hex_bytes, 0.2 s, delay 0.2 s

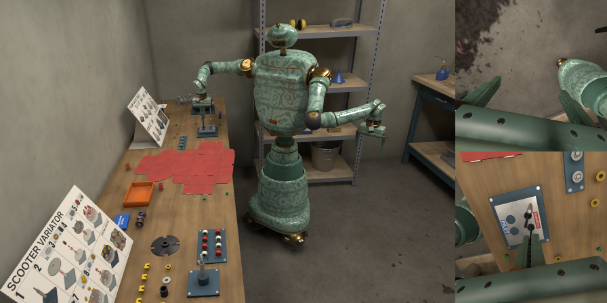R -186 727 1909, 0 100 -2, -100 0 -4, 4. L 681 749 1439, 0 100 0, -76 0 65, 110. Base. Camera 832, -2 46 89, 100 4 0

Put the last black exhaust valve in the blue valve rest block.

7F280680D800800800FFF800800800800800800000800800800
